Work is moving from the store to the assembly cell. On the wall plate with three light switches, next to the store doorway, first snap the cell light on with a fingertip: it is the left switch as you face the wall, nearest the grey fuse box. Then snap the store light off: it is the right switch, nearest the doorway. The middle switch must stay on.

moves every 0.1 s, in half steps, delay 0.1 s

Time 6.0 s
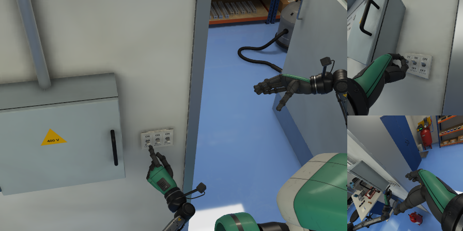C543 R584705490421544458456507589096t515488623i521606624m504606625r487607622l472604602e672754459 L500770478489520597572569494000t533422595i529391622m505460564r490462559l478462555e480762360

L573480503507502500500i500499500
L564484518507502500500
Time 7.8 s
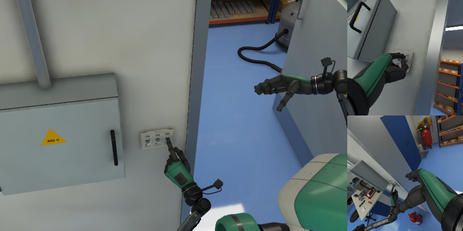C543 R584705489421544458456507589096t515488623i521606624m504606625r487607622l472604602e672754459 L513775487491514599571570497000t533422595i531386620m505460564r490462559l478462555e491780368

L510522446i497504502
L515526426i496505502e485478458
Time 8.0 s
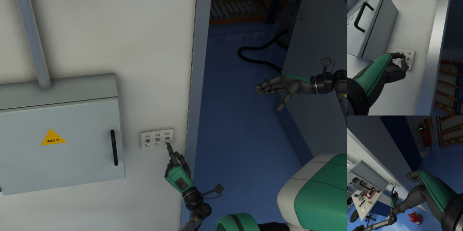C543 R584705490421544458456507589096t515488623i521606624m504606625r487607622l472604602e672754459 L514777482491515598571570496000t533422595i529388621m505460564r490462559l478462555e490778364

L517528415i499503501e484472456
L519532412i500501500e486472456
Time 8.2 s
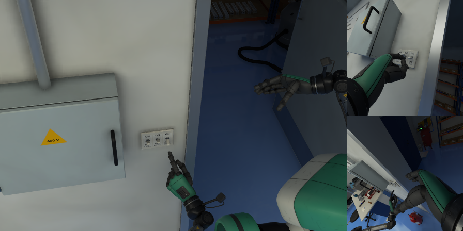C543 R584705489421544458456507589096t515488623i521606624m504606625r487607622l472604602e672754459 L516781472491515598572570496000t533422595i528390622m505460564r490462559l478462555e488776360

L517532415i501500500
L515532424
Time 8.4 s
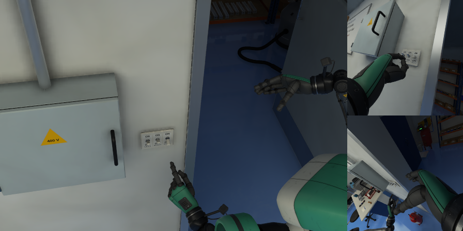C543 R584705489421544458456507589096t515488623i521606624m504606625r487607622l472604602e672754459 L518784465491515598571570496000t533422595i528390622m505460564r490462559l478462555e487773356

L512522448502500499500
L505510475
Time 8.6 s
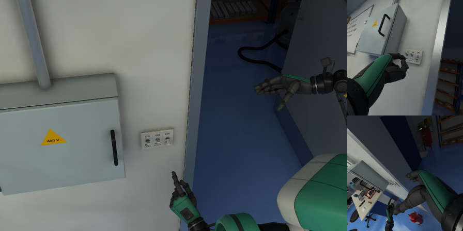C543 R584705489421544458456507589096t515488623i521606624m504606625r487607622l472604602e672754459 L519786459491515598572570496000t533422595i529390622m505460564r490462559l478462555e487771353

hold
hold
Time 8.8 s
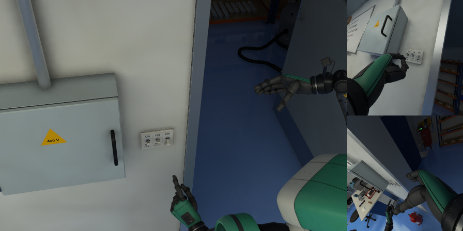C543 R584705489421544458456507589096t515488623i521606624m504606625r487607622l472604602e672754459 L519787458491514599572570497000t533422595i529390622m505460564r490462559l478462555e487771353

hold
Lt500502503i499500500m500500501
Lt498517517i497501501m500501514r500500504l501501501
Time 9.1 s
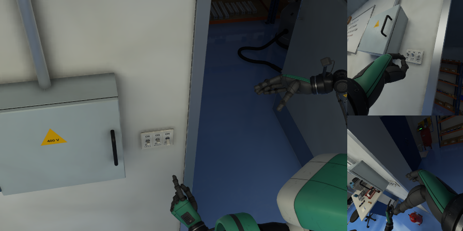C543 R584705490421544458456507589096t515488623i521606624m504606625r487607622l472604602e672754459 L519787458491514599572570497000t533422595i529390622m505460565r490462559l478462555e487771353

Lt493543529i495503502m499487543r499500532l502504517
Lt488568526i494504502m499453556r496470559l499492542
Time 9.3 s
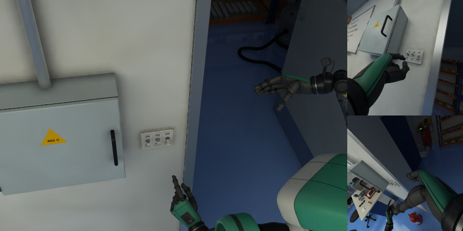C543 R584705489421544458456507589096t515488623i521606624m504606625r487607622l472604602e672754459 L519787458491514599572570497000t531440613i526391622m506461585r490465569l479465560e487771353

Lt487564513m499443541r497441555l495456550
Lt489546500m500456515r498434526l493430526
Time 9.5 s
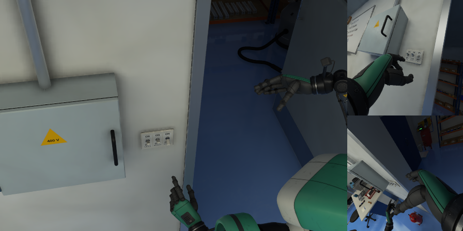C543 R584705489421544458456507589096t515488623i521606624m504606625r487607622l472604602e672754459 L519787458491514599572570497066t522487628i522394624m504420624r487435619l477452600e487771353

Lt493525495m500479501l496448504
Lm500487500r501483497
